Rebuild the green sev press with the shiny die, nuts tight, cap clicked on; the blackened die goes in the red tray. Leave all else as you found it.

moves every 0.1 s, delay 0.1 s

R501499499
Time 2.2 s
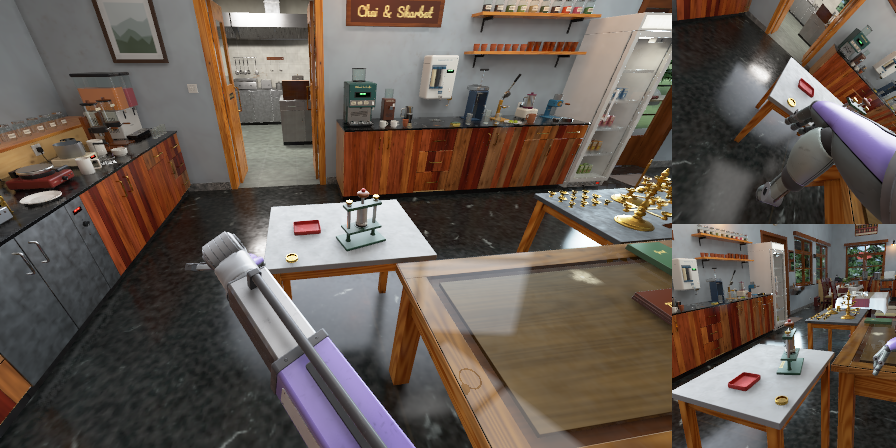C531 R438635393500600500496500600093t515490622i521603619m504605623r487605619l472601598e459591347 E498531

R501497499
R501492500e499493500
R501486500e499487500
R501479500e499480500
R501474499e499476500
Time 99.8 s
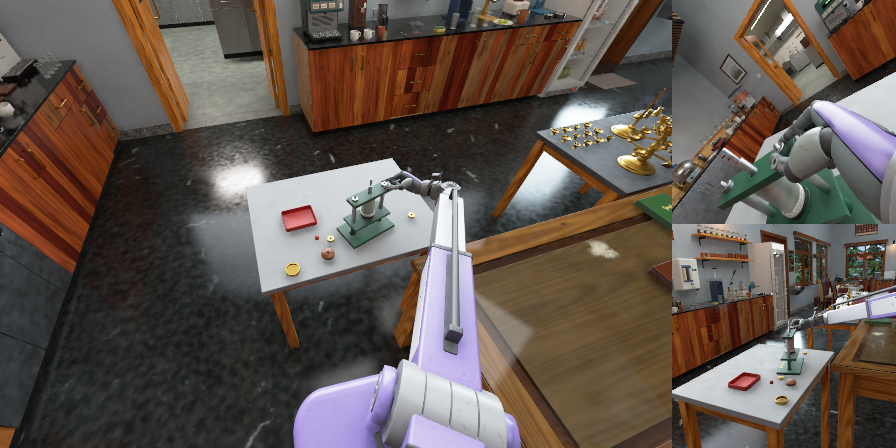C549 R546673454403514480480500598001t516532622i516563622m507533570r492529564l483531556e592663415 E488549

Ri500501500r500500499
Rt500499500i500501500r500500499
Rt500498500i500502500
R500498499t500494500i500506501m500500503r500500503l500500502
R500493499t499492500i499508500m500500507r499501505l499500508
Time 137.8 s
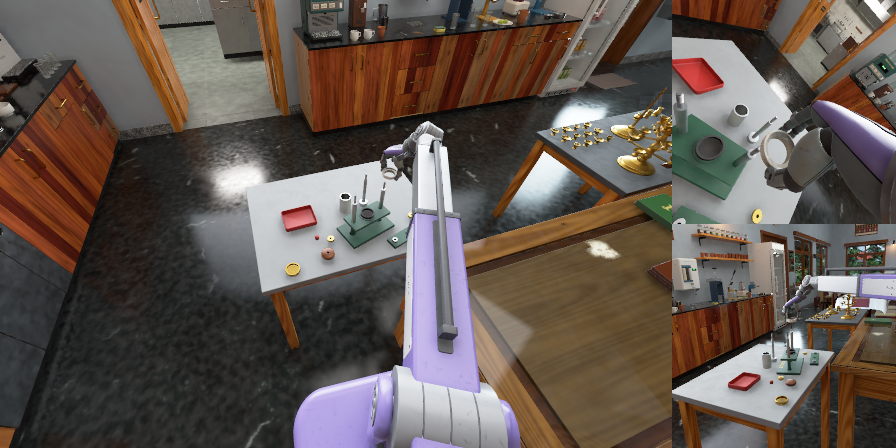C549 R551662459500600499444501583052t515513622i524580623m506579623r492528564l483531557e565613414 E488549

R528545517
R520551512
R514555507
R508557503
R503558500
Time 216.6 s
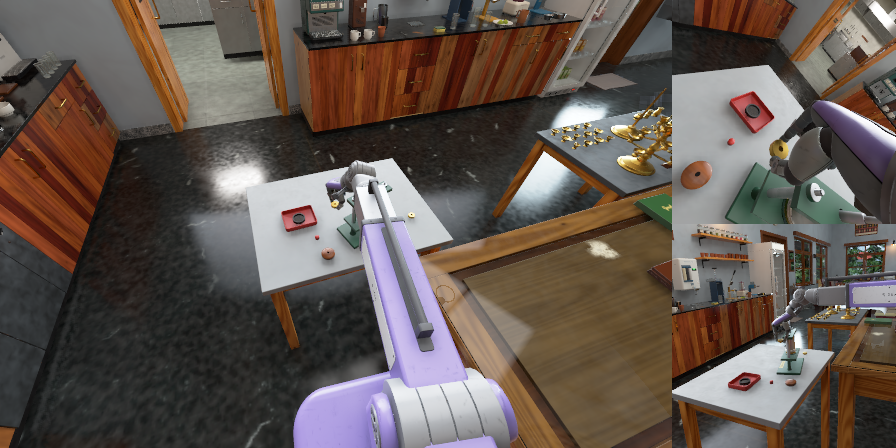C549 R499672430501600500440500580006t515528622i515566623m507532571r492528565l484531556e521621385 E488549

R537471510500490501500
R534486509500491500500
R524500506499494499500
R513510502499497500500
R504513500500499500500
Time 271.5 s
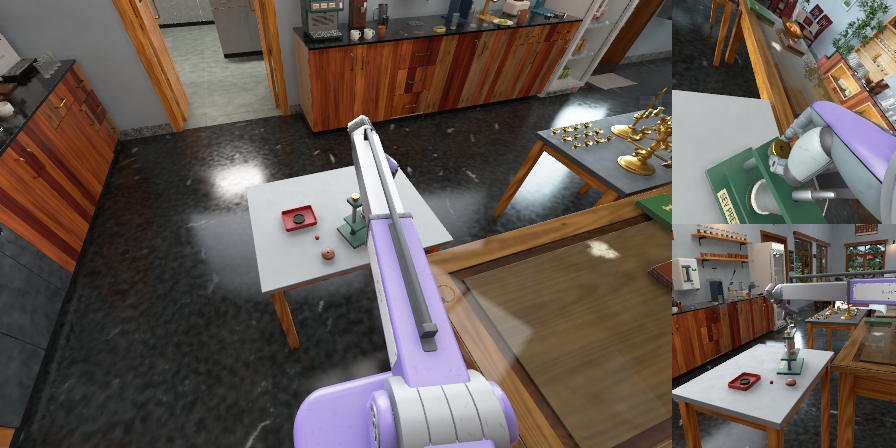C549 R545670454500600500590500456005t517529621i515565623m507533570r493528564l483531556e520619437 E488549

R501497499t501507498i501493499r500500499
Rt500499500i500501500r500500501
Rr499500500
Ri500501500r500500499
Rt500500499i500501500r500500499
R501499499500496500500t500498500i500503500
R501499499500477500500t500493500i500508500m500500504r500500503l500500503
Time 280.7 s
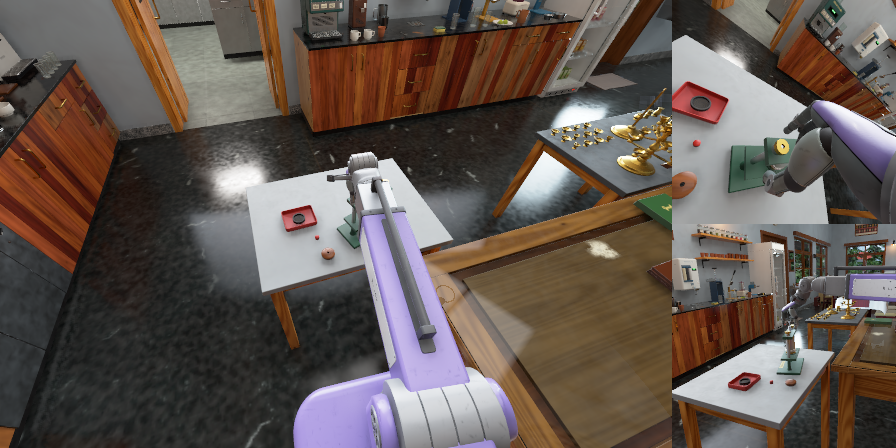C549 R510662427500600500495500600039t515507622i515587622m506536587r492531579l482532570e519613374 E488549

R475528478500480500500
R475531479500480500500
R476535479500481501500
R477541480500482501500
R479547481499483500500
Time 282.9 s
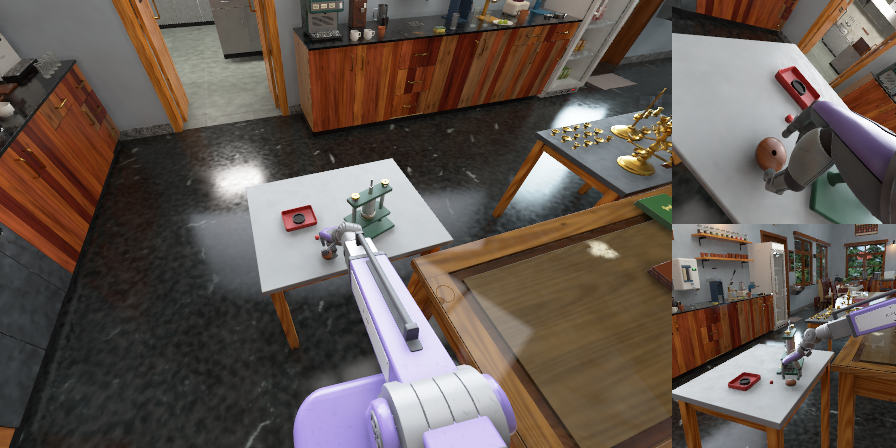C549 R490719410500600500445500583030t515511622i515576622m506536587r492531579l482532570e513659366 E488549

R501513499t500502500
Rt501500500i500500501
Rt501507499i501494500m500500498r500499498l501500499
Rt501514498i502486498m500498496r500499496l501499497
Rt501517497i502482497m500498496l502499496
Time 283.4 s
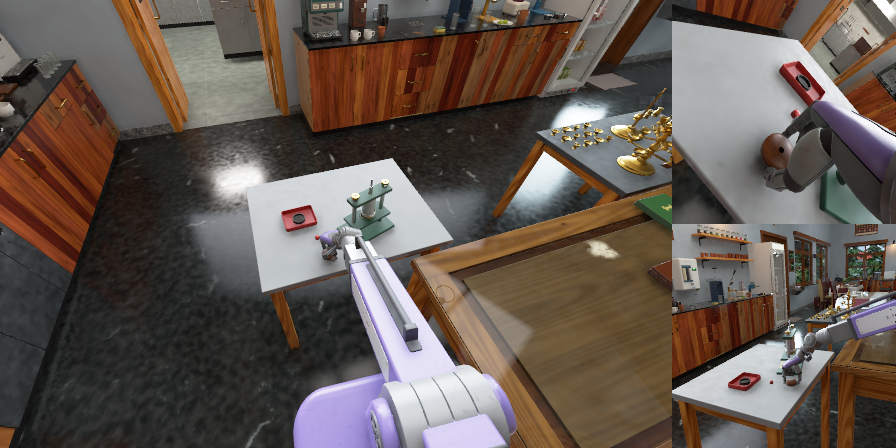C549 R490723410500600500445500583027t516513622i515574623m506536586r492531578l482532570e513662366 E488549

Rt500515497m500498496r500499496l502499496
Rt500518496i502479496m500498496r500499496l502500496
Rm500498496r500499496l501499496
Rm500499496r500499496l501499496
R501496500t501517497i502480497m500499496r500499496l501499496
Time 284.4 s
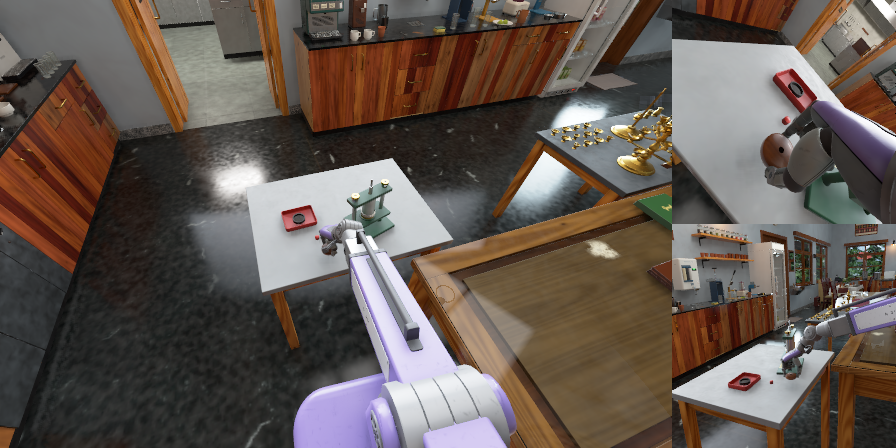C549 R490711410500600500445500583023t515514622i515573623m507531573r492528568l484530559e513655365 E488549

R508443506
R512444510
R516446514m500501498r500500497l500501500
R520449518
R524451521
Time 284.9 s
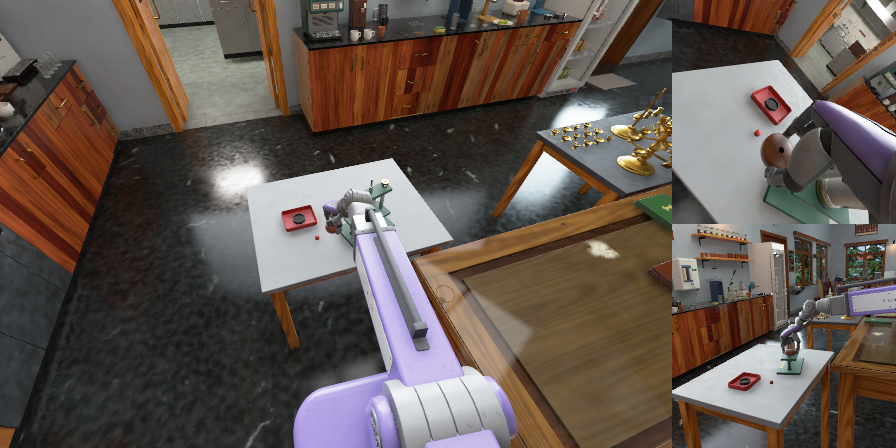C549 R495684414500600500445500583024t515514622i515573623m507532570r492528565l483531557e517632368 E488549

R527453523
R529456525500499500500
R531459528
R533461530
R535464531
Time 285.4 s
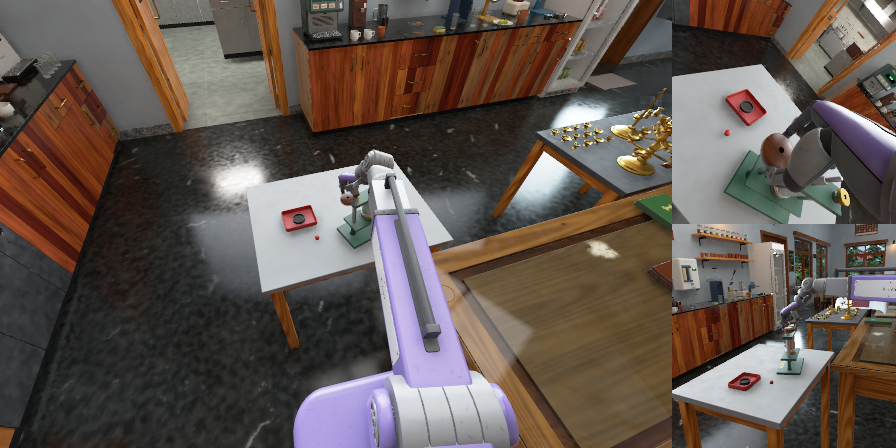C549 R510661427500600500444500583024t515514622i515573623m507532569r492528564l483531557e528613380 E488549

R536467532
R537472532
R534480529
R527490523
R518501515
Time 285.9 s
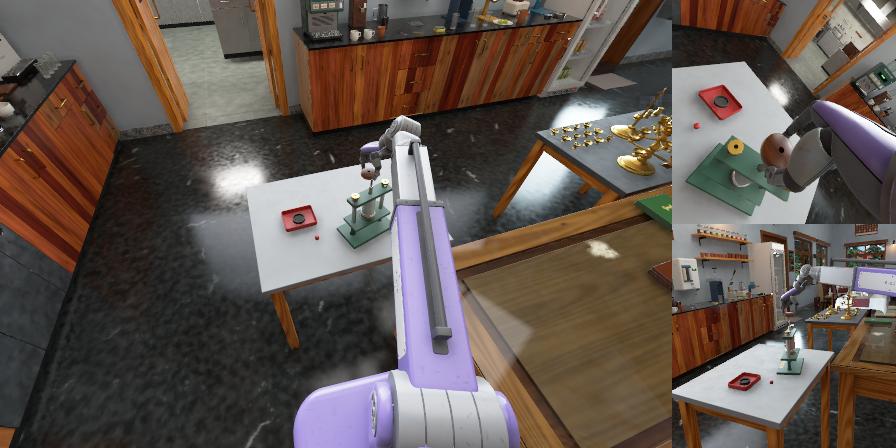C549 R527647443500600500444500583024t515514622i515573623m507532569r492528564l483531557e543601396 E488549

R508511506
R503514501
R500509499t500519496r499501498
R500503499
hold
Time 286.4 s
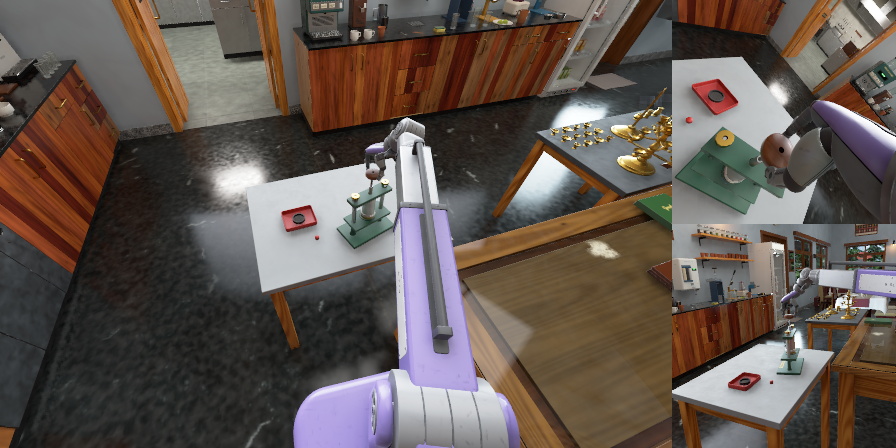C549 R530652446500600500444500583024t515514622i515573623m507532569r492528564l483531557e547604400 E488549

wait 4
R500500498
R500502498
R500504497
R499504497
R500504498
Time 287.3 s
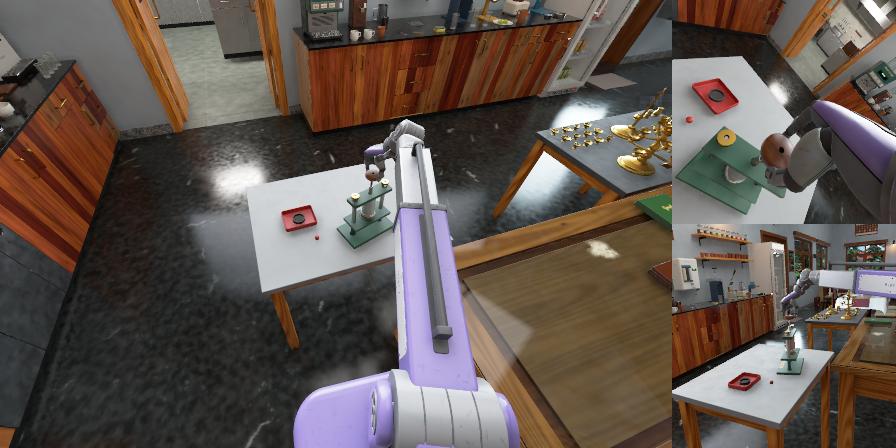C549 R530653445500600500444500583024t515514622i515573623m507532569r492529564l483531557e546605399 E488549

R500505499
R501505499
R500504499
hold
hold
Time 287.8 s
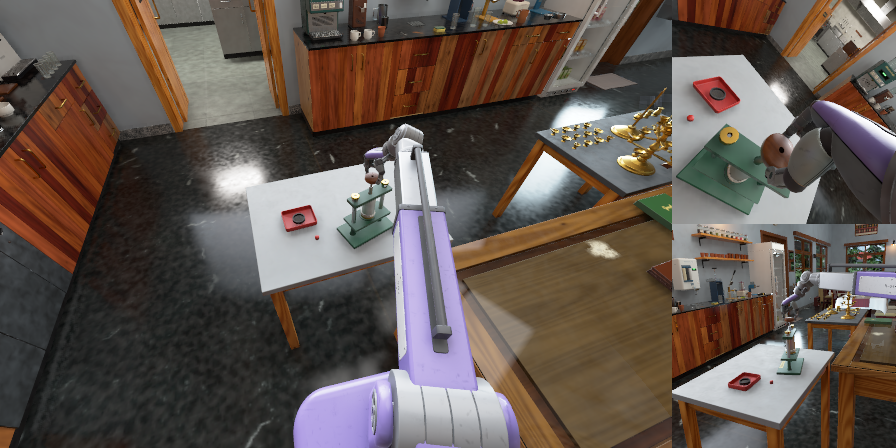C549 R530656445500600500444500583024t515514622i515573623m507532569r492529564l483531557e546608399 E488549

hold
R501505499
R501511499
R501514499
R500511499t500514498i502485498r500500499
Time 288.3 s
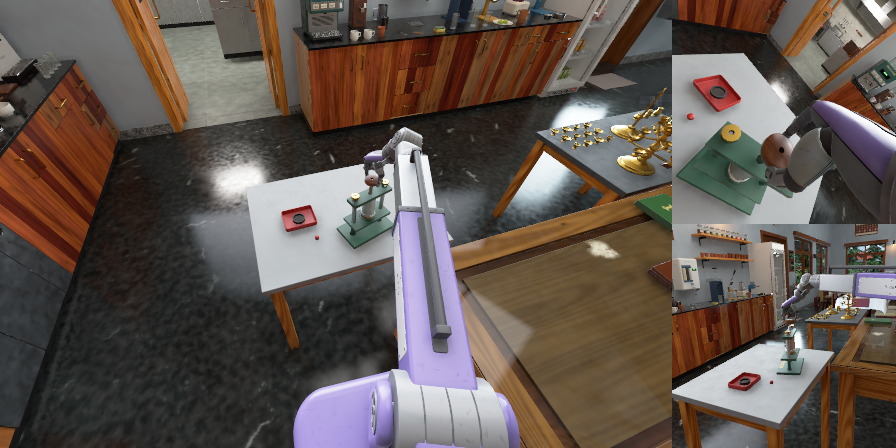C549 R530659445500600500444500583024t515514622i515573623m507532569r492529564l483531557e546610399 E488549

R500506499t500505500i501495500l501500500
R500502499t500499500i500501500r499500500l500500499
Rr499500500l499500500
Rr500500499l500500501
Rt500499500i500501500r501500500
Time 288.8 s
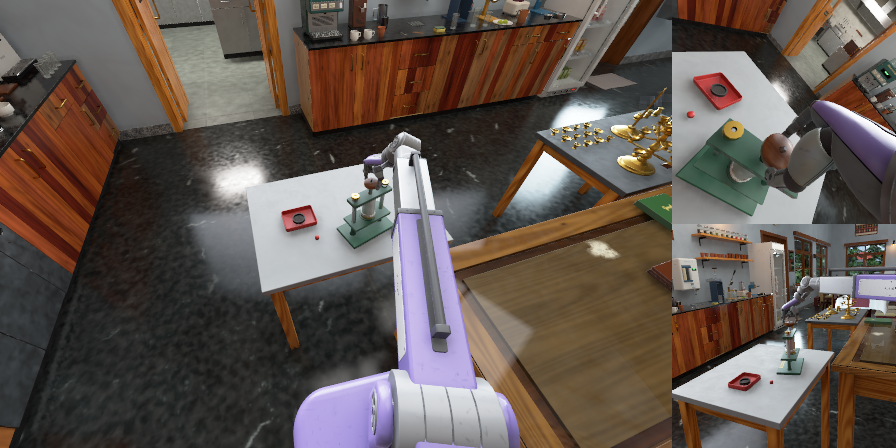C549 R530662445500600500444500583027t514512622i515576623m507532569r491529564l482531556e546612399 E488549

Rt500497500i500503500m500500501r500500501
Rt500493500i500509500m500501506r500500503l500500502
Rt501493499i500511499m500502509r499501506l500500506
Rt500496499m500502509l500500510
Rt500501500m500503509r500502509l500500506
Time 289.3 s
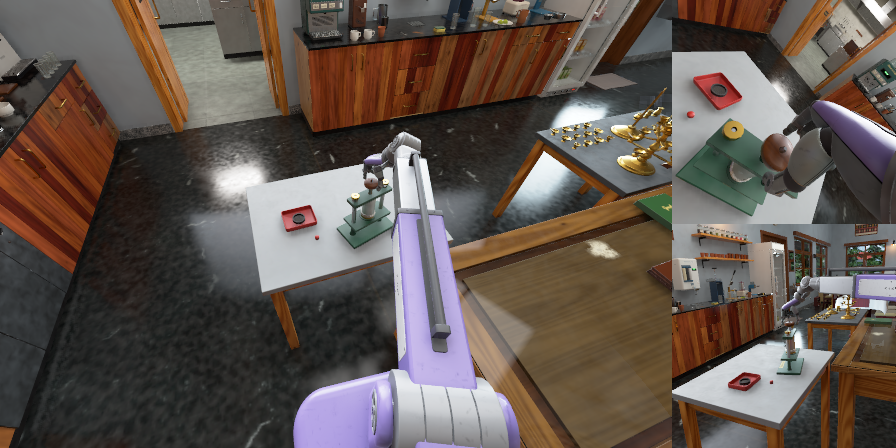C549 R530662445500600500444500583039t515506622i515586623m507534576r492529569l482531560e546612399 E488549

R501497499i500501500m500502507l500501507
R501487499m499501506l500501506
R500479499i500498500m499501504r500501503l500501505
R497478498t500504500i500494501
R490484497t500508500i500491501
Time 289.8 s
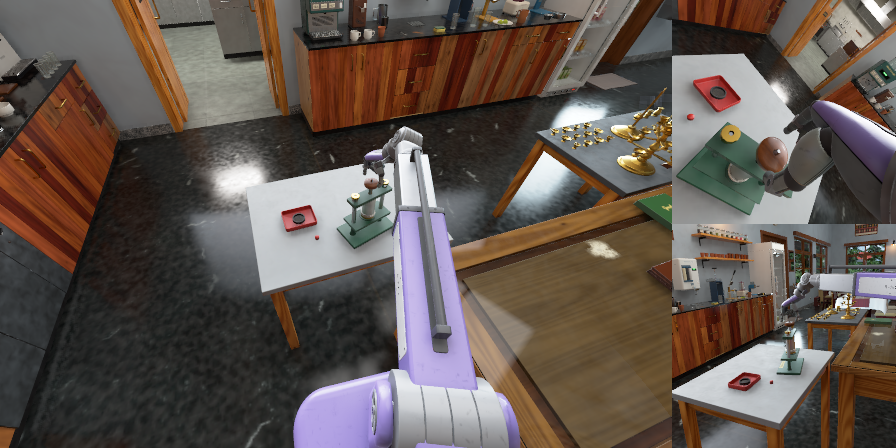C549 R529656445500600500444500583038t515508622i515585623m506536586r492531578l482532570e546607399 E488549

R478495493t500510500i500490500
R466505490t500508500i500490500
R458513487t500505500i500493500
R454519487t501504500i500494500
R453524486t501505500i500495500
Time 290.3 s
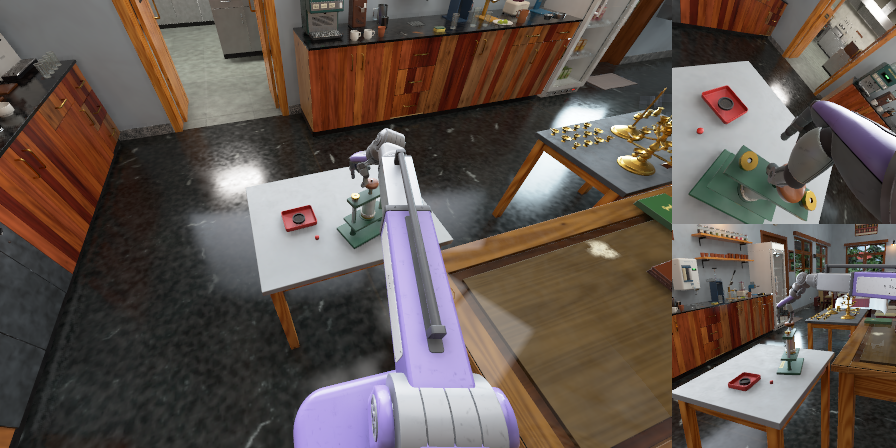C549 R515658441500600500444500583021t515518622i515573623m506536587r492531578l482532570e535608396 E488549

R454527486t500507500
R456530486t500499499i500496499
R459533488t500504498i501492499m500499499r500500498l501500499
R462536489t500502500i499500500m501500500r499500500l500500501
R465539489t500503500i500501500l500500501
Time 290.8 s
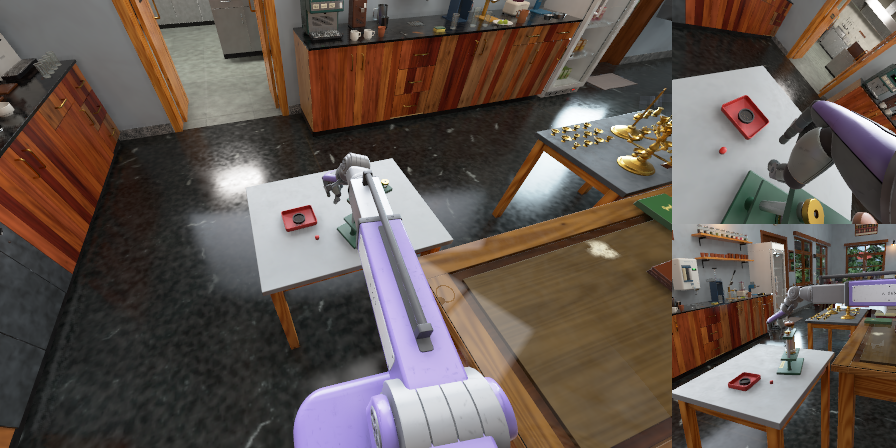C549 R492674435501600500444500583011t515524621i516564622m506536586r492531577l482532570e516621390 E488549

R470543490t501509499i501494499m500499498r500499498l501500499
R476546492t501516495i502485496m500498496r500499496l502499496
R484550495t501516495i502484496m500498496
R492552497t499495502i499509502m500501502r500501501l500501502
R497551498i498515503l500501502
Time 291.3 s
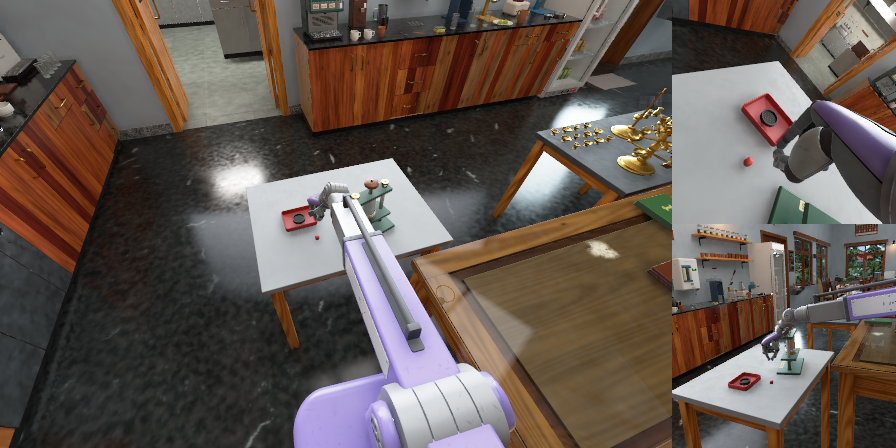C549 R479698431500600500444500583000t516539618i517552620m507534583r491531575l483531567e504640386 E488549

R500547498l500501502
R501536499r500500501l500501502
R501524499
R501511499
R501503499l500500501
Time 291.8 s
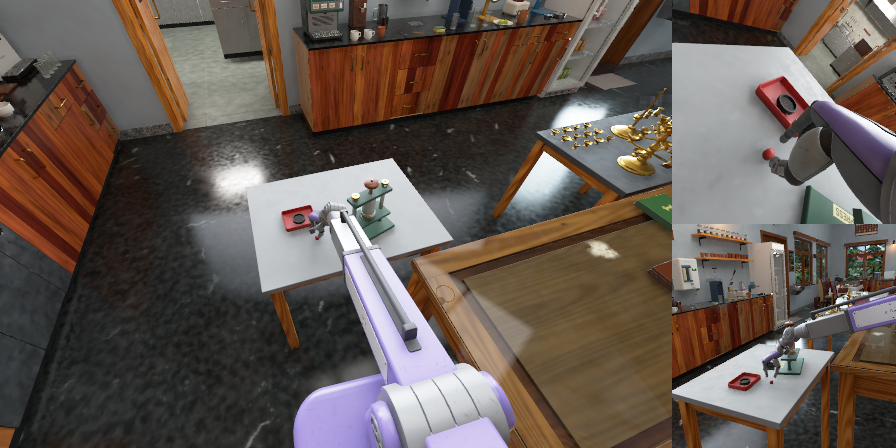C549 R479717431500600500444500583010t515527622i515568623m506536586r491532578l482533570e503658387 E488549

hold
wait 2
R500505500499501500500
R500510500t500502500i500497500
R501513500500500501500t500506500i501494499
R501511500
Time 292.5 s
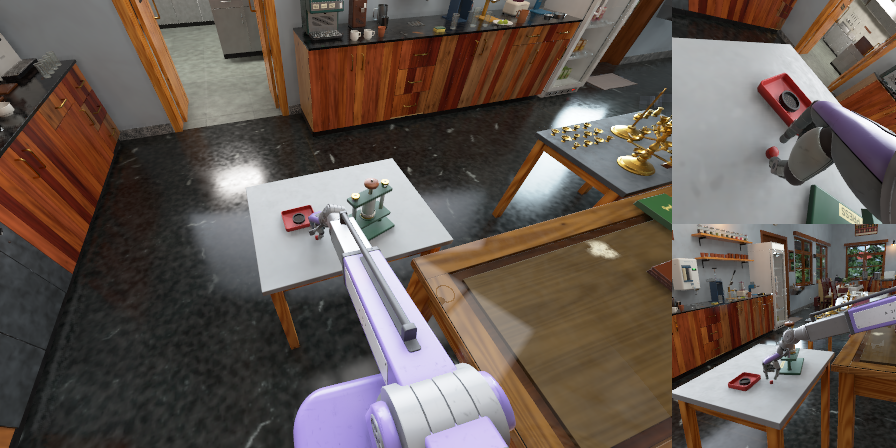C549 R478720431500600499445501583009t515528622i515567623m506536586r491532579l482532570e503661387 E488549

R501507499t500505500
Rt500505500i500501500
Rt501504498i500502500r500500499
Rt501507497i500496499m500499497r500499496l501499497
Rt501508496i501491498m500498496l502499496
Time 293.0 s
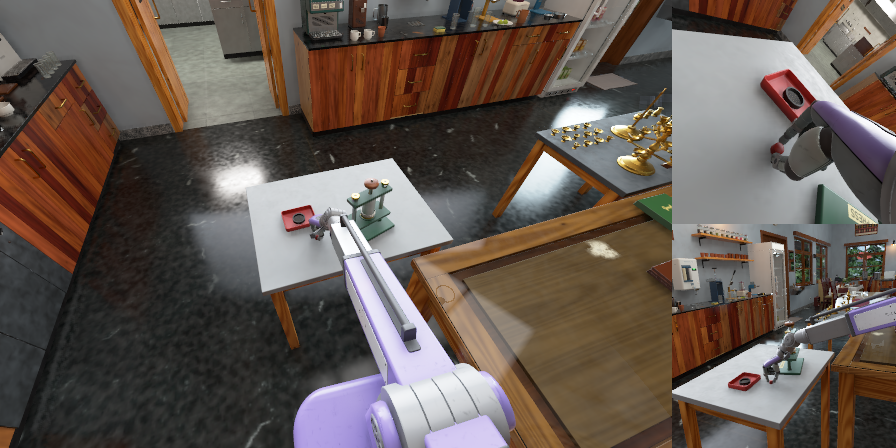C549 R479723431499600499444500583001t515534622i516565622m506536586r491532579l482532570e503664387 E488549

Ri501490498m500498496r500499496
Rm500498496r500499496l502500496
Rm500498496r500499496l501499496
Rt500508497m500499496r500499496l501499496
Rm500499496r500499496l501499496
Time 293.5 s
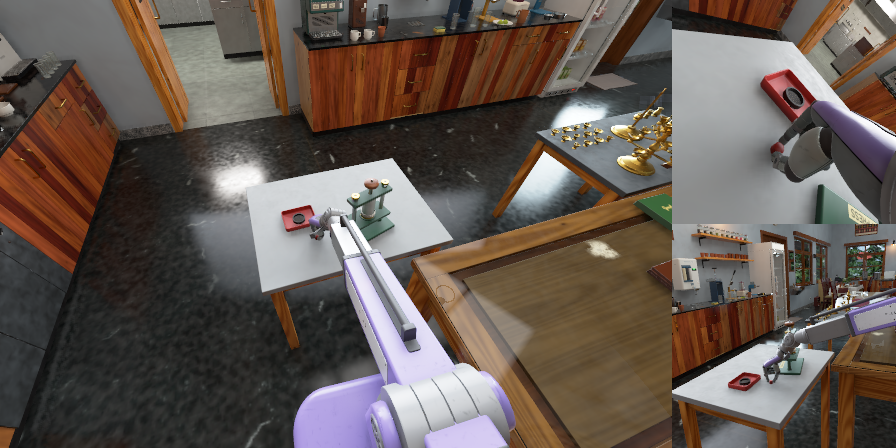C549 R479723431500600499444500583000t515535621i516563622m506534581r492530573l483531564e503664387 E488549

Rt501509497i502491498m500499496r500499496l501500496
Rm500499496r500499496
Ri501491498m500499496r500499496l500500498
Rm500499496r500500496l500500498
hold
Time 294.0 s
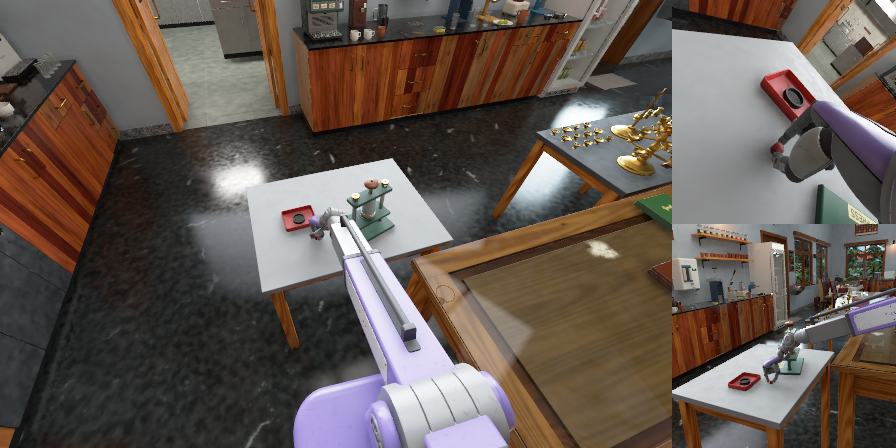C549 R479723431500600499444500583000t515535621i516563622m507532575r492529568l484530559e503664387 E488549

Rm500500497r500500497l500501499
hold
R501495500m500501498r500500497
R501487500
R501474500
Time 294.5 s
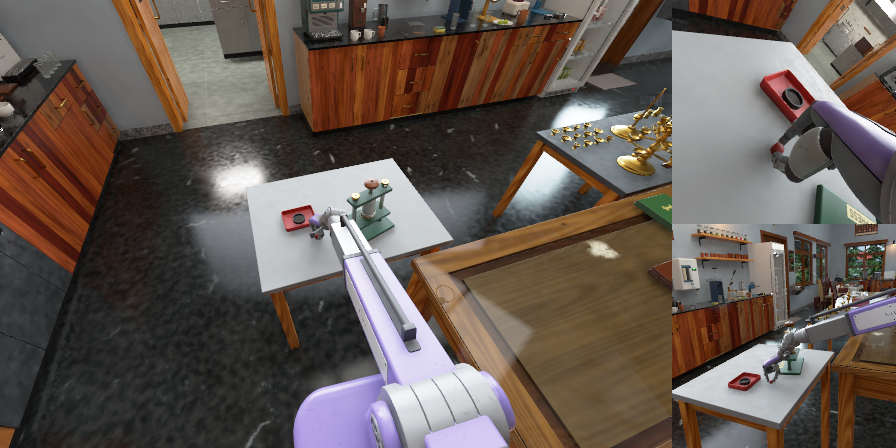C549 R479722431500600499444500583000t515535621i516563622m507532570r492529564l483531556e503663387 E488549

R501461500
R504451500
R509446501
R515444503
R520445505
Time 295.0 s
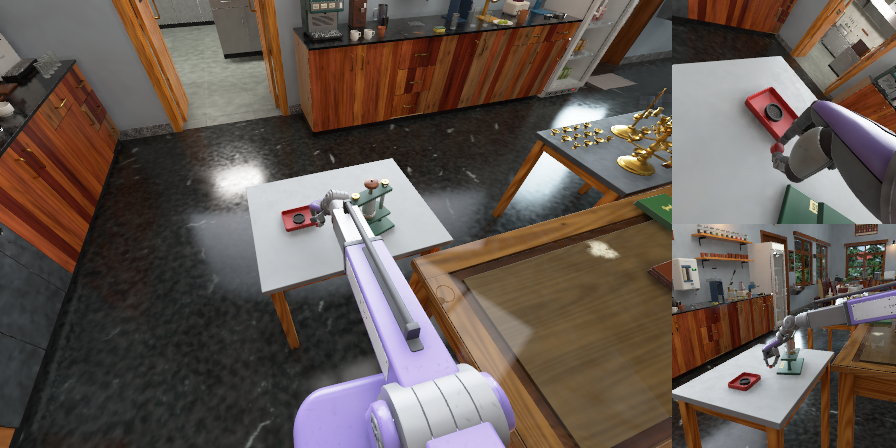C549 R481700432500600500444500583000t515535621i516563622m507533570r492529564l483531556e505647387 E488549

R525448506
R528450507
R532452508
R535455508
R538457509
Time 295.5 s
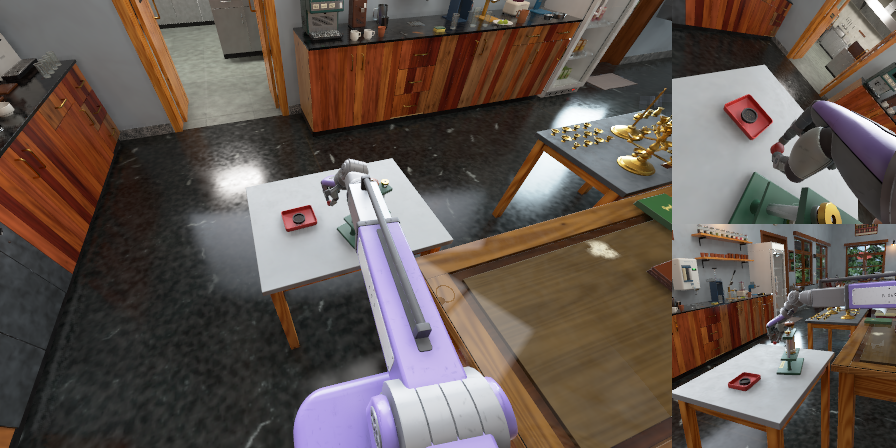C549 R494674435499600500444500583000t515535621i516563622m507533570r492529564l483531556e515625389 E488549

R539459510
R542460511
R544463511t501508498i502490498
R545467511
R545471511
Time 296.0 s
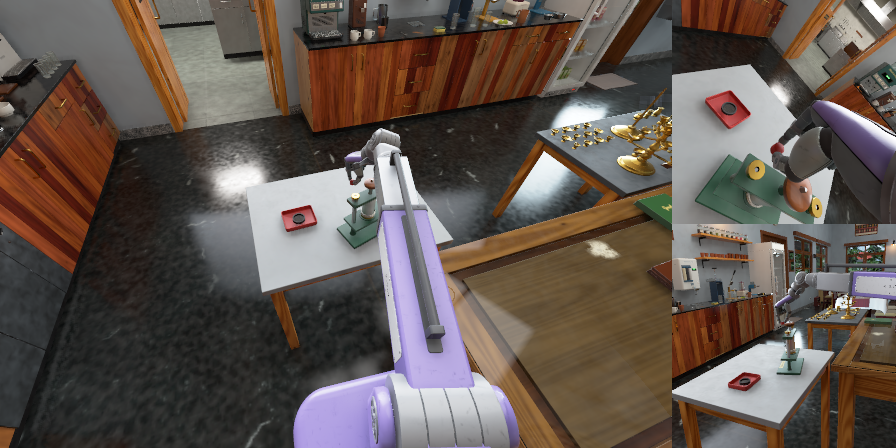C549 R515654441499600500444500583000t515534621i516562622m507533570r492529564l483531556e532607394 E488549

R540480509t501511497i501489497
R530491507t501513497i501488497
R518502504
R508512501
R502514500
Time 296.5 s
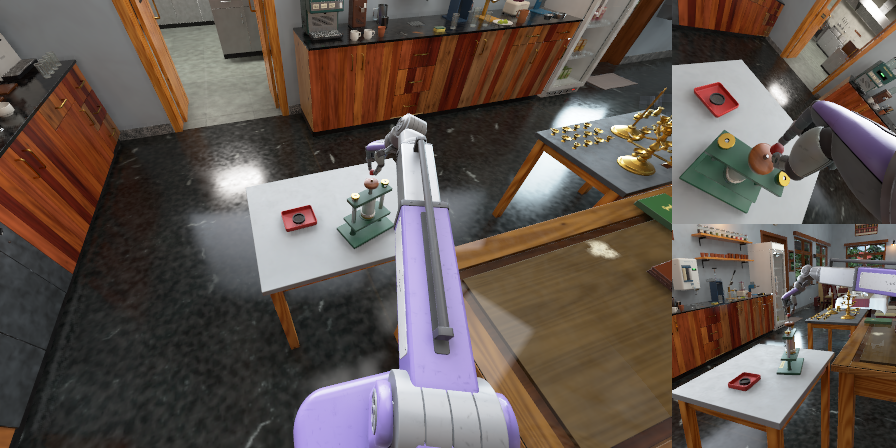C549 R530649445499600499444500583000t514535622i516562622m507533570r492529564l483531556e547601399 E488549

R500508499
hold
hold
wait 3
Rt503512496
hold
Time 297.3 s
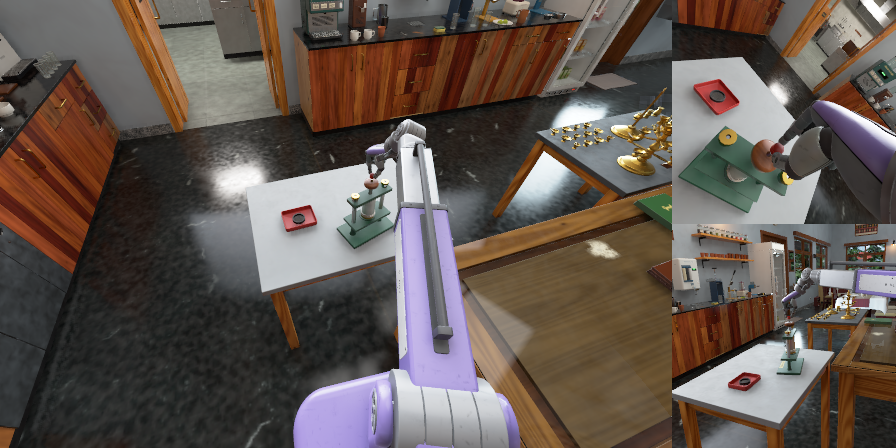C549 R530652445499600499444500583000t514535622i516562622m507533570r492529564l483531556e547604399 E488549

hold
R501500499
R501502500
R501505500
R501505500
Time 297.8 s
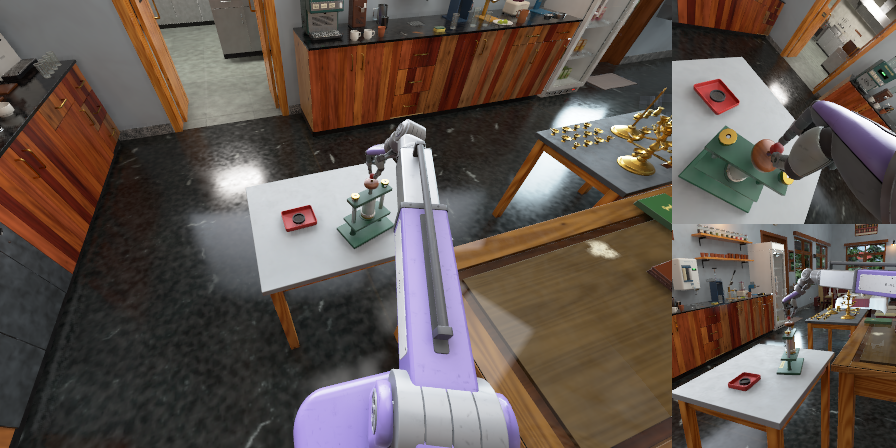C549 R531653445499600499444500583000t515535623i516562622m507533570r492529564l483531556e547605399 E488549

R501505499
R500505499
R500505499
R500498499
R501494499
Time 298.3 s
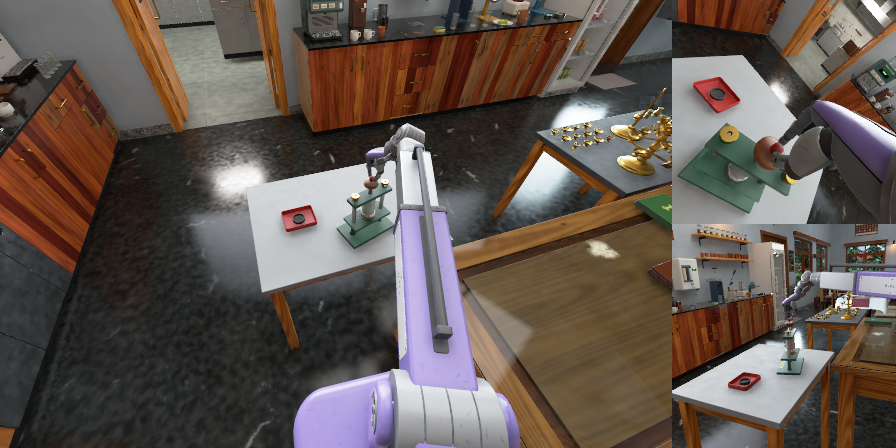C549 R531656445499600499444500583000t515535622i516562622m507533570r492529564l483531556e547607399 E488549

hold
hold
Rt500512496
hold
hold
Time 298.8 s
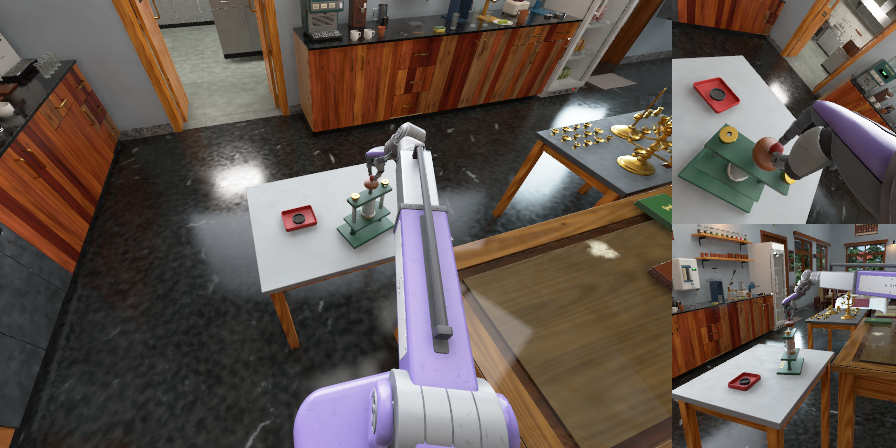C549 R531655445499600499444500583000t515535622i516562622m507533570r492529564l483531556e547606399 E488549

R500498499
R500497500
R500498501
R501501501
R501503500
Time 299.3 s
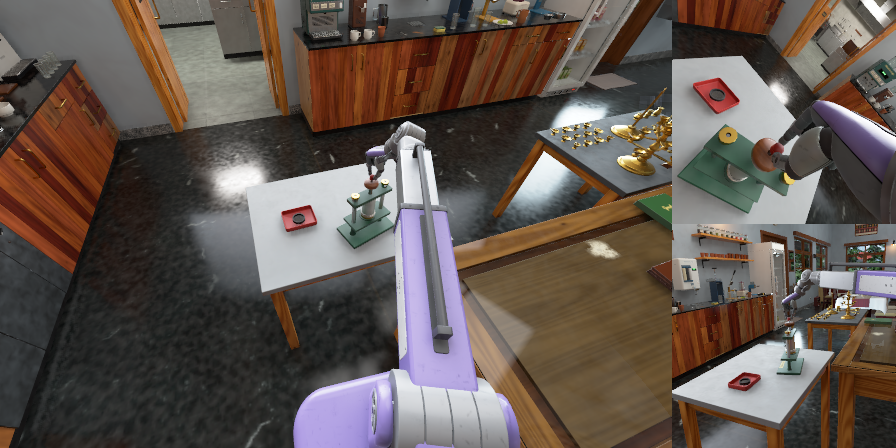C549 R531654445499600499444500583000t514535622i516562622m507533570r492529564l483531556e547606399 E488549

R501504499
R500499499
Rt503511496
hold
hold
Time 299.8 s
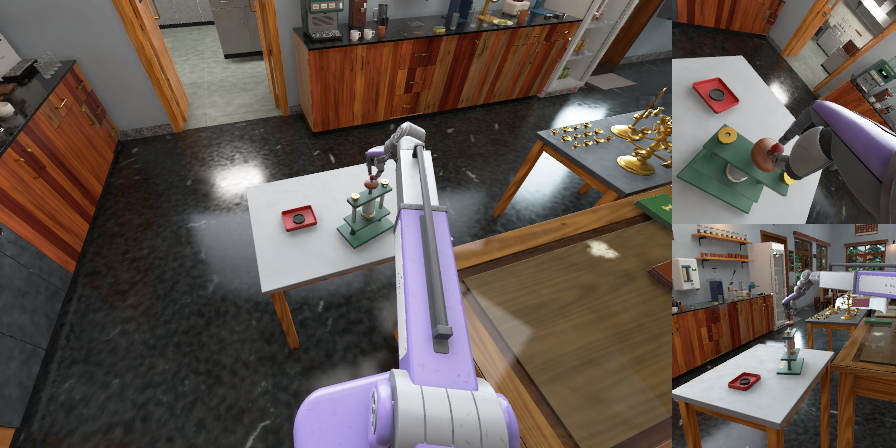C549 R531655445499600499444500583000t514535622i516562622m507533570r492529564l483531556e547606400 E488549

hold
hold
hold
R501498499
hold
R500498497
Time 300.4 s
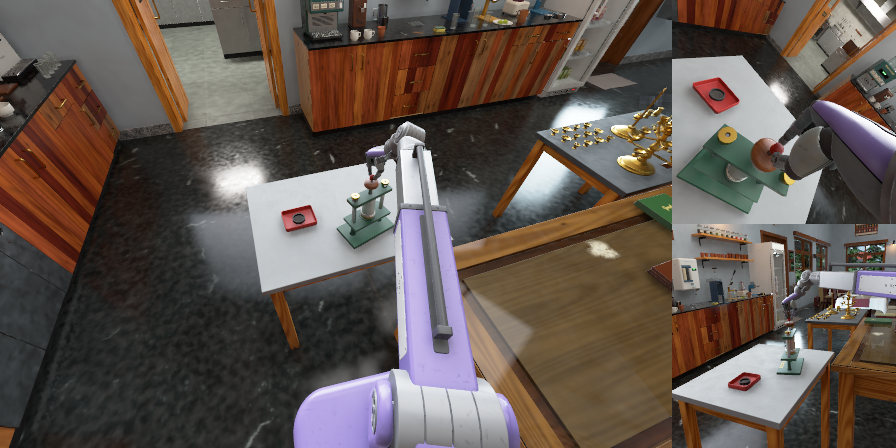C549 R531654445499600499444500583000t515535622i516562622m507533570r492529564l483531556e547606399 E488549

R499499495
R499501495
R500504498
R501505499
R501504499
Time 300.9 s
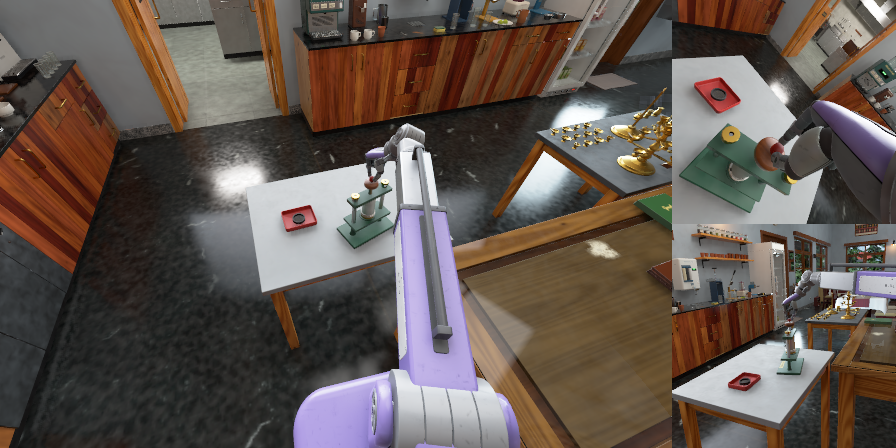C549 R530655444499600500444500583000t515535622i516562622m507533570r492529564l483531556e547607398 E488549

hold
hold
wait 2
Rt501509497i501490498
Rt500503499i500497499r500500499
R500500499t500499500i500501500r500499500
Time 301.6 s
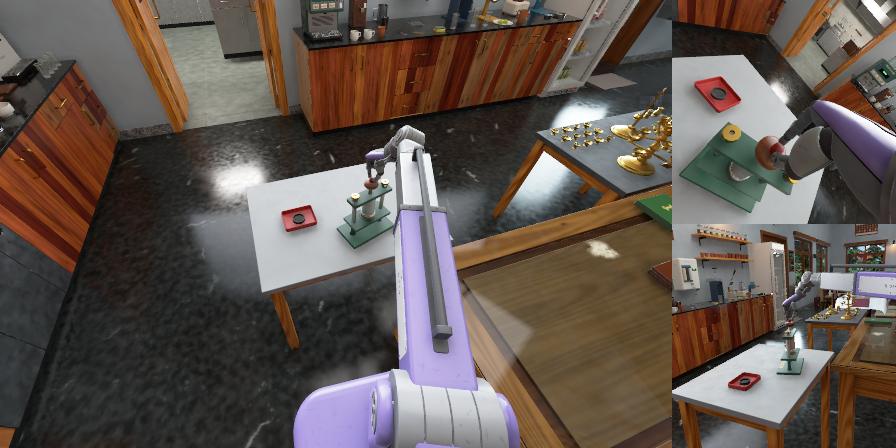C549 R531656444499600499444500583000t515535622i516562622m507533570r492529564l483531556e547608398 E488549

Rr499500500
Rt500499500i500501500r500500499
Rr500501500
Rt500497500i499503501
Rt500492500i499507501m500500504r500500503l500499504
R501498500t501491500i500508501m500501505r500499505l499500505
